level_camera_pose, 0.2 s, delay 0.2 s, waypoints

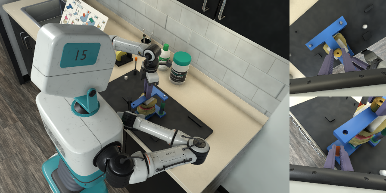R 21 1017 808, 6 75 65, 100 -1 -9, 13. L 91 900 871, 1 100 0, 28 0 -96, 25. Base. Camera 1073, 6 73 69, 100 -9 0
R505754452506575565600499491013 L523725468501600500528500404025 B500500500

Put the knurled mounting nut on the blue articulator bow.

R505756452506577564600499491014 L523727468500600500445500417000
